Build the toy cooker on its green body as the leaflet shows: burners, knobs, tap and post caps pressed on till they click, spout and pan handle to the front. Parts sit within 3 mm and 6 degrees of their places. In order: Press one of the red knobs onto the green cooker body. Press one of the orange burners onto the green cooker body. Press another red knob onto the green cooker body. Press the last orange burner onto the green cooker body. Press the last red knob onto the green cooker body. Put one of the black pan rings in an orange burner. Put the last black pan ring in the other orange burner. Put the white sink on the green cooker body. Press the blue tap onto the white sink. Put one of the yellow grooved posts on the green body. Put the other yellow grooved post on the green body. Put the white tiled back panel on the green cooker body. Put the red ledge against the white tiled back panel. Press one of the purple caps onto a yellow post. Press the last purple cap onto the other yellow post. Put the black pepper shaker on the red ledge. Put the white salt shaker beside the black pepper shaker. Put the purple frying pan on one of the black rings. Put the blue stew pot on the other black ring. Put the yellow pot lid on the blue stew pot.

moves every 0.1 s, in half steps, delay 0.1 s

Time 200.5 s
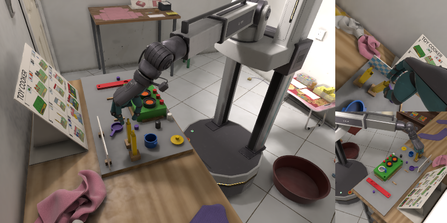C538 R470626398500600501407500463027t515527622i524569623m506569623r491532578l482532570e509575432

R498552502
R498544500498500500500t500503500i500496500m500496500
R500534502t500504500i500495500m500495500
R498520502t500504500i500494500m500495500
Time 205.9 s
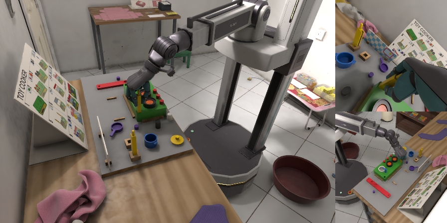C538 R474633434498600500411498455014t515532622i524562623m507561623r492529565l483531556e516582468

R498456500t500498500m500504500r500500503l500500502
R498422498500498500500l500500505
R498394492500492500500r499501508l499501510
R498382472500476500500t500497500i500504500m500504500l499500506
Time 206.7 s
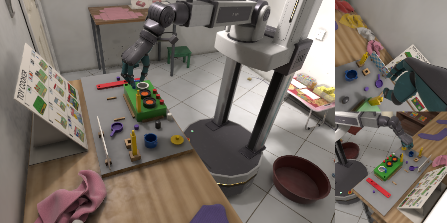C538 R475600421498600500436499423031t515525622i524571623m507571623r492530575l482531567e506553460

R495482386500402498500r500501502l500501502
R495506388498404498500
R497538392498408496500l500501502
R499572408498420496500
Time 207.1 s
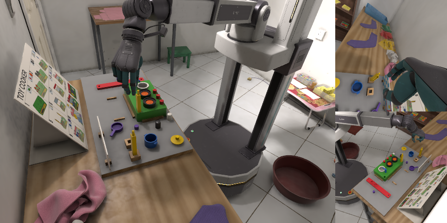C538 R475597400498600501492500400031t515525622i524571623m507571623r492531578l482531569e492550445

R497604434498442498500
R496614460498466498500
R498600484500484498500
R500568496
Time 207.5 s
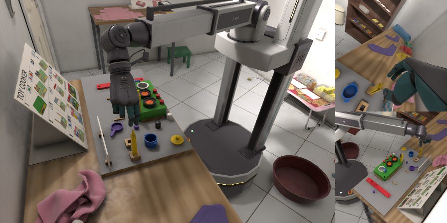C538 R475618384500600500536500407032t515525622i524571623m507571623r492531578l482532570e479571427

R500530500
hold
hold
hold
hold
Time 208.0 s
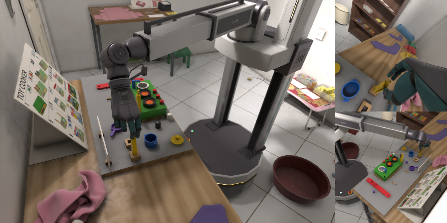C538 R476625384500600500537500407032t515525622i524571623m507571623r492531578l482532570e479574427

R498520502
R500542502498500502500
R500552502
R498548502t500501500m500498500
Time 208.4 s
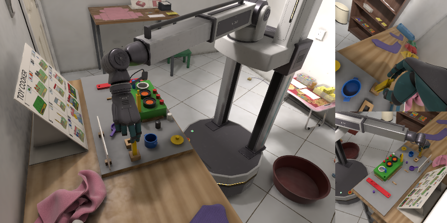C538 R476630384499600500537500407032t515525622i524571623m507571623r492531578l482532570e479578427

R498538502t500504500i500497500m500495500
R498528502m500495500
R498514502t500504500m500495500
Rt500504500i500497500m500495500
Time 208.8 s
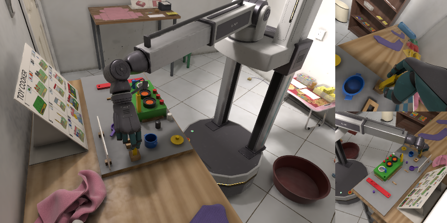C538 R476638384499600499537500407024t515528622i524568623m507566623r492531578l482532570e479585427

Rm500495500
Rt500503500i500497500m500494500
Rt500499500i500497500m500500499
R500500500i500497500
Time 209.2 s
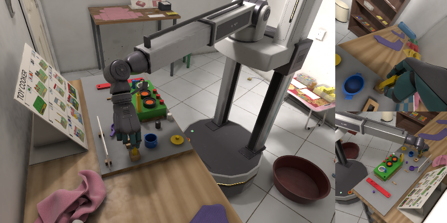C538 R475638384499600499537500407019t515530622i524565623m507562624r492531578l482532570e479586427

Ri500497500
Ri500497500
Ri500497499
Rt500501500i500501500m500501500
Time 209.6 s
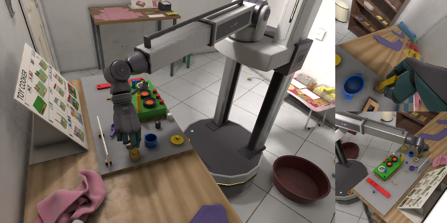C538 R476638384499600499537500407019t515528622i524562623m507563622r492531578l482532570e479586427

Rt501507499i499499500m500498500r500500499l501500500
Rt501513496i499496499m499495498r500499496l501500497
Rt501515495i499492498m499493497l502499496
Rr500499496
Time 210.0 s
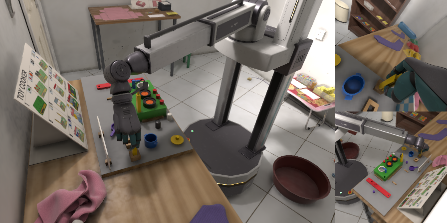C538 R476638384499600499537500407016t515532621i524563623m506562622r492531576l482532568e479586427

Ri499491498m500494498r500499496l502500496
Rm500496499r500499496l502500496
Ri498490497r500499496l501499496
Rm500498500r500499496l501499496
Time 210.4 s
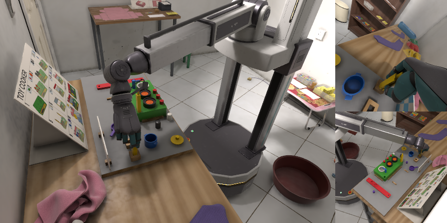C538 R476638384499600499537500407013t515533621i524563623m506559621r492530572l484531563e479586427

hold
R500498502i498490498r500499496l500500497
hold
R500498502r500500496
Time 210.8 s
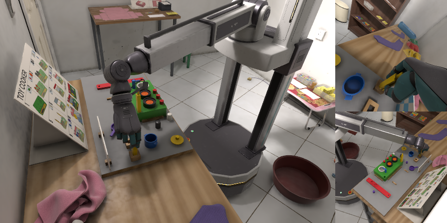C538 R476638384499600499537500407013t515533621i524563623m506559622r492528568l483530559e479586427

Rl500501499
hold
Rr500500497
R500490502
R500476502
R498454506500502500500
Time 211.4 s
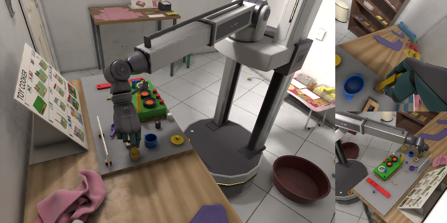C538 R476638384499600499537500407013t515532621i523562623m505559622r492528565l483531557e479585427

R498432512500508500500
R494422534500530498500
R485422564500560498500
R481438590500582500500
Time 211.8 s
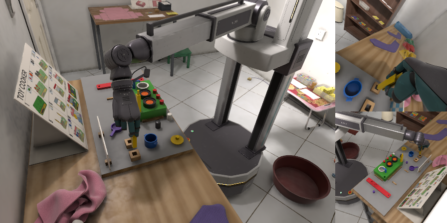C538 R475625387500600500528500404013t513533621i523562623m506559622r492528564l483531557e481574431

R481460600500592500500
R481476600500594500500
R479488600500596500500
R479494600500594502500
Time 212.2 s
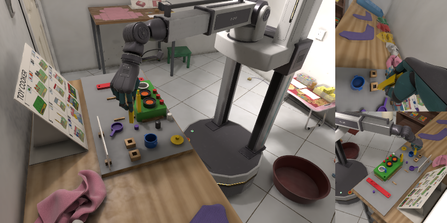C538 R471615407501600500465500406013t513533621i523562623m506559622r492528564l483531557e495566452

R479498602500594502500
R479498600502596502500
R479498600502596500500t504512496m501499499l501500500
R479496600502596500500
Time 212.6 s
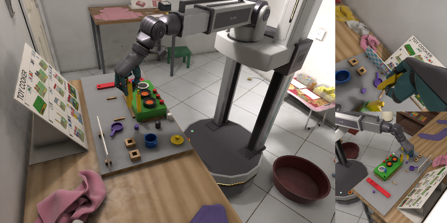C538 R467614428500600498413500450013t513533621i523562623m506559622r492528564l483531557e507566463

R477498602502596500500
R477498600504596500500
R477500600504596500500
R479502600504596500500
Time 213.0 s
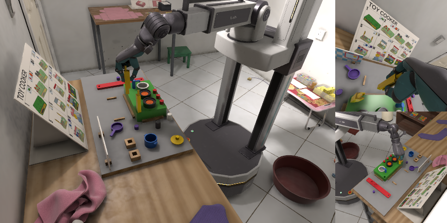C538 R462614449500600498401500517013t514532621i524562623m506559621r492528564l483531556e509565466

R479506600504596500500
R477516600502596498500
R477530600502594498500
R481544584504580498500
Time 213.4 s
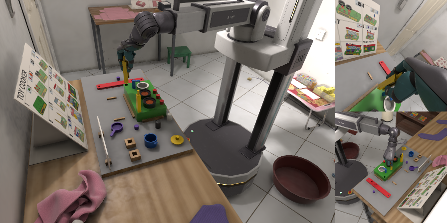C538 R458615470499600498435501576013t514532621i524562623m506559621r492528564l483531556e499566468

R487556556504554498500
R494548528502528498500
R496526512502512498500t505512496i498490497m500499500
hold
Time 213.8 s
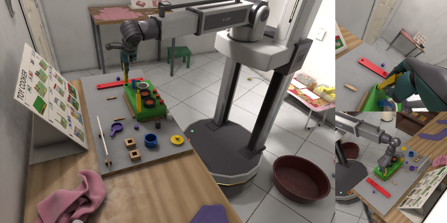C538 R455624482499600499472500596013t514532621i524562623m506559621r492528564l483531556e488574472

Rt504507498i499492498m500501501
hold
Rt502508498
hold
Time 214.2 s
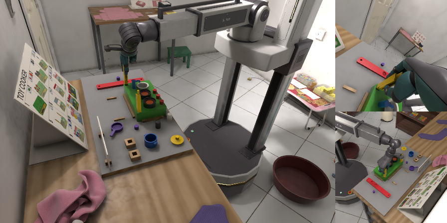C538 R455625483499600500474500596014t516532621i524563623m506560622r492528564l483531556e487575471

R498502498t502509498i498490498m500499500
hold
hold
Rt502511497i498490498
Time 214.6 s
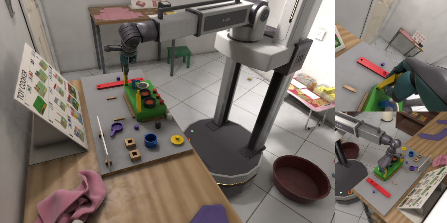C538 R455625483499600500474500596014t515532622i524562623m506559622r492528564l483531556e487575471

Rt502512496
Rt503513496
R498504502498502498500m500499500
R498508502498504494500
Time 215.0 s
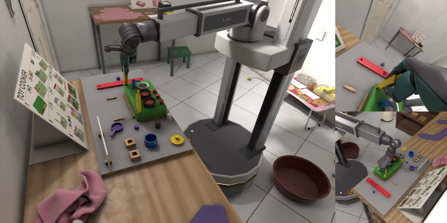C538 R455625483499600500474500596014t514532622i523561623m506559622r492528564l483531556e487575471

R498510502498504494500
R498510502t503514495i498490497
R500512502
R500512500i498489497m500499499
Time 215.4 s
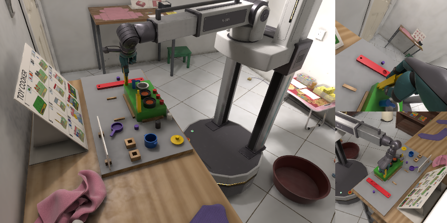C538 R455627483502600499476502597013t514532622i523562623m506559622r492528564l483531556e485576472

R498512500
R498512500m500498499
R498512500i498488497
R498512500
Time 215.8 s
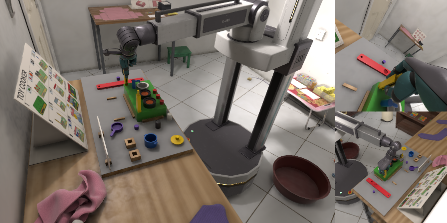C538 R455630483502600499476502597013t514533622i523562623m506559622r492528564l483531556e485578472

R498512500
R500512500
R500510500
R498506500
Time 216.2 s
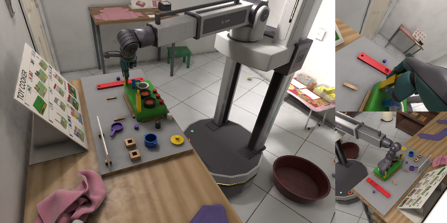C538 R455632483502600499476502597013t514532622i523562623m506559622r492528564l483531556e485580472

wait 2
Rt503513496i499490497m500499500
Rt501506498i500495499
Rt500499500i499500500m500500499r500500501
Ri499500500m500501500r500501500
Rt500499500i499500500r500500499
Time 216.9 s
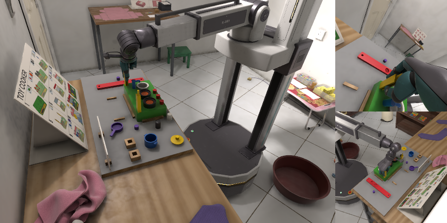C538 R455633483502600499476502597015t514531622i523563623m506559622r492528565l483531556e485581472

Rt500499500i500501500m500502500r500500499
Rt500498500i500502500m500503500
R498488500t500495500i500506500m500508501r500500502l500500502
R498458500t501496500i500505500m500509501r499499505l499500505
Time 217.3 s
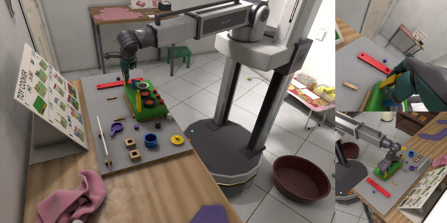C538 R455633483502600499476502597019t514529622i523565623m506561622r493529565l483531556e485581472

R498424498t501499500i501502500m500506501r499501509l500499507
R500396494500496500500m500502500l500501508
R498386478500486500500t500505500i501495500m500496500r499503508l500502510
R495392448502472500500t500505500i500495500
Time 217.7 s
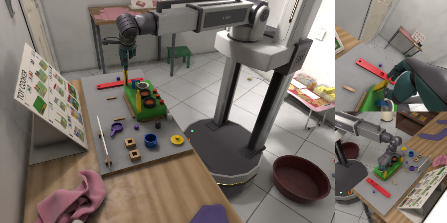C538 R455615482502600499474502596026t515527622i524568623m506568623r492529574l483531565e485569471

R491420416502456500500m500496500
R487460390500440502500t500504499i499496499m500499499r500500499l500500501
R487496376500432502500t500499500i500499500m500499500r500500499l500500501
R487520372500430502500t500502500i500499500
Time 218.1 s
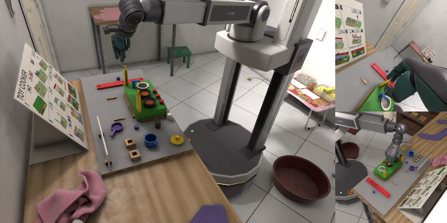C538 R454602463502600500442501582015t515533621i523562623m506564622r491531578l482532570e490555461

R487532374498432500500t501507498i500497499m500496499r500499497l500500499
R487536374498430500500t502513496i499493499m500494498r500499496l501499496
R487538374498430502500t500498501i500502501m500500501r501500500l500501501
R487540374496430502500r500501501
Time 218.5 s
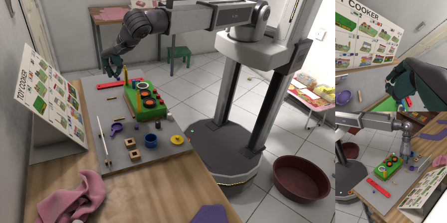C538 R452608437502600502410501544003t516541619i523558622m506560621r491531576l482531567e494559447

R487540376496432502500
R487542376496432502500
R487546378496432502500m500501500
R489554384496434500500
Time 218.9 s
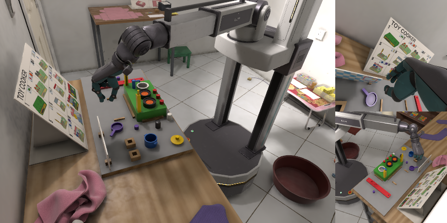C538 R450616411500600501400500496015t515533622i523563623m506563623r491532578l482533570e494566435

R491562402498446500500
R493562432498464502500
R494550464496478500500
R498526488496490500500
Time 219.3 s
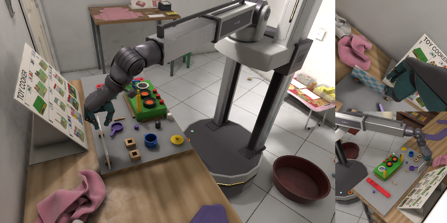C538 R448629392500600501407500464016t515532622i523563623m506563623r491532578l482533570e489576425

R498508498
hold
hold
R498518502
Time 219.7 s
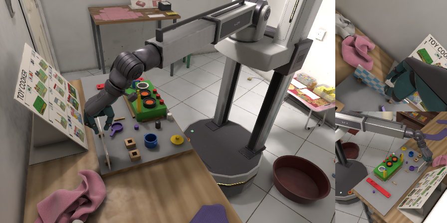C538 R448631391500600500408500461016t515532622i523563623m506563623r491532578l482533570e489579425

R498536500t500502500i500497500m500498500
R498540500t500506500i500494499m500494500
R500532502
R500516502t500505500i500496499m500494500
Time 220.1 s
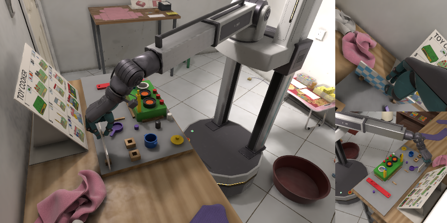C538 R448637391500600500408500461008t515536622i523559622m506559623r491532578l482533570e489584425

Rt500505500i500496499m500494500
Rt500505500m500494500
Rt500500499i500497499m500499499
Rt500505498i499500500m500497498r500499499
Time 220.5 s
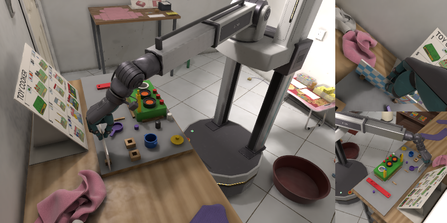C538 R448638391500600500408500461001t515539623i524555621m506555624r491532578l482533570e489586425

Rt501510496i499499500m500495497r500499496l501499498
Rl501499496
Rt501508497i500497499r500499496l502499496
Rr500499496l502499496
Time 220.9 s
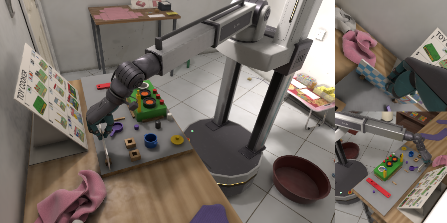C538 R448638391500600500408500461000t515540622i523556621m507555623r491531575l482532567e489586425

Rr500499496l501500496
Rr500499496l501499496
Rr500499496l501500497
Rr500499496l500500497
hold
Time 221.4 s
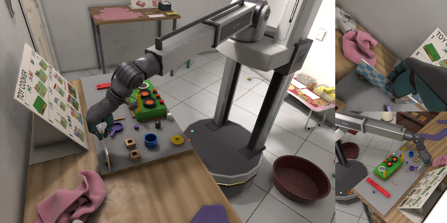C538 R448638391500600500408500461000t515540622i524555621m507555623r492529569l483531559e489586425

Rr500500496
R498498502
hold
Rr500500497
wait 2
R498484502
R500466504
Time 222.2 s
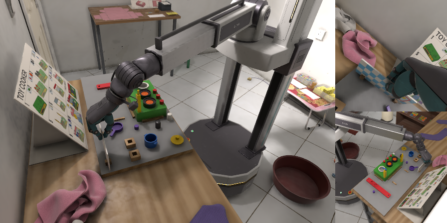C538 R448638391500600500408500461000t515540622i524555621m507555623r492529566l483531558e489586425

R502444514
R506428528
R511416554
R519412578
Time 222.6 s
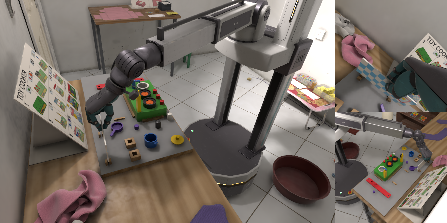C538 R449628394500600500408500461000t516540622i524556621m507555623r492529566l483531558e490577428

R525416594
R525422602502500498500
R525428604
R525430604
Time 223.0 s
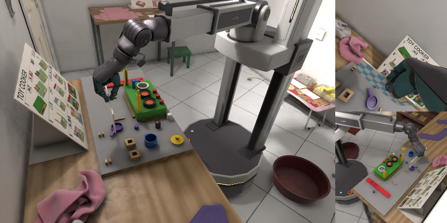C538 R453610413500600500408500461000t516540622i524556621m507555623r492529566l483531558e495562445

R527430604
R527430606
R527442610
R527462612
